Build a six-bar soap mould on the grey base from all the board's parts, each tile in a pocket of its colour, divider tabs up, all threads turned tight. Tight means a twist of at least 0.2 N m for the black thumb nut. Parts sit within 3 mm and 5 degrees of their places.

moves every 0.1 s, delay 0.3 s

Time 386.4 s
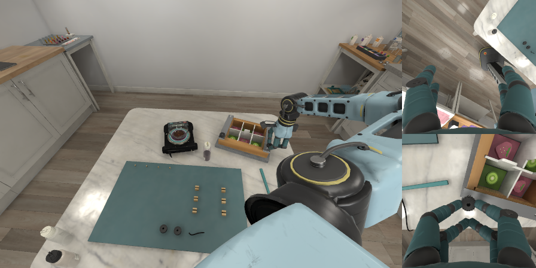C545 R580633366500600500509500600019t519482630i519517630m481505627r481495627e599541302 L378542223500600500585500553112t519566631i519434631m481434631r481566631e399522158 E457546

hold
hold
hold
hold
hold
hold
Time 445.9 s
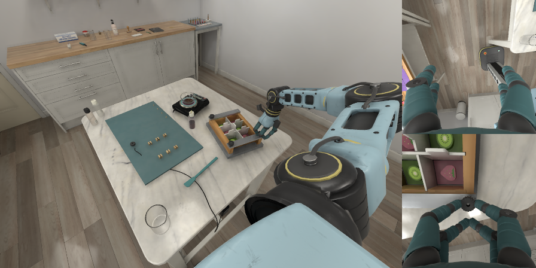C545 R573637385500600500596500529019t519481630i519516630m481505627r481495627e589548318 L378542223500600500585500553112t519566631i519434631m481434631r481566631e399522158 E457546

R489499505500576500500
R491499507500575500500
R493499509500575500500
R496499510501576500500
R498499510501576500500
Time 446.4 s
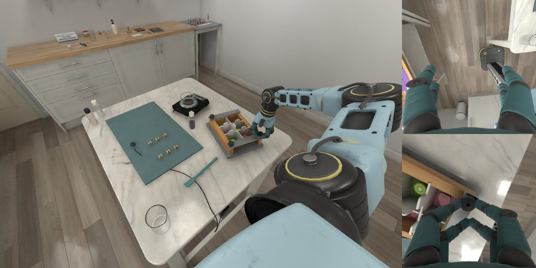C545 R568637386500600500571500429019t519481630i519516630m481505627r481495627e588549319 L378542223500600500585500553112t519566631i519434631m481434631r481566631e399522158 E457546

R501499510500576500500
R503499510500575500500
R505499509500575500500
R507499507500576500500
R509499505500576500500
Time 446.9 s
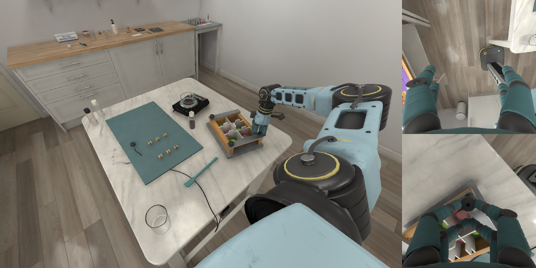C545 R567637390500600500471500404019t519481630i519516630m481505627r481495627e586552322 L378542223500600500585500553112t519566631i519434631m481434631r481566631e399522158 E457546

R510499503500576500500
R511499501500576500500
R511499498500576500500
R511499495500576500500
R510499494500572500500
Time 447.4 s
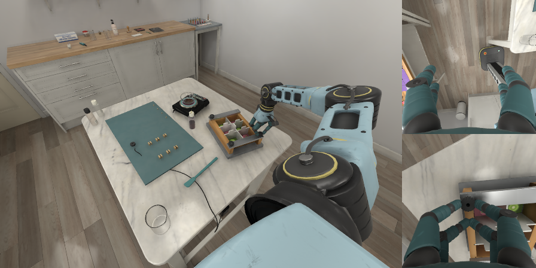C545 R570638393500600500402500480019t519481630i519516630m481505627r481495627e584553324 L378542223500600500585500553112t519566631i519434631m481434631r481566631e399522158 E457546

R506499494500552500500
R503499496
hold
hold
hold
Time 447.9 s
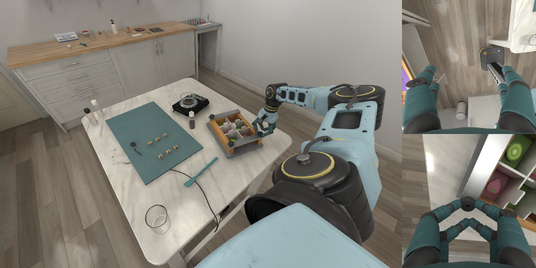C545 R574638392500600500431500572019t519481630i519516630m481505627r481495627e585552323 L378542223500600500585500553112t519566631i519434631m481434631r481566631e399522158 E457546

hold
R500498499501498500500t500511496i501483493m500490495r500510495
R500496499501492500500t500499500i500499500m500499500r500499500
R498496500500478500500t500498500i500502500m500502500r500498500
R496497502500463500500t500496500i500504500m500504500r500496500
R493498503500448500500m500504500r500497500
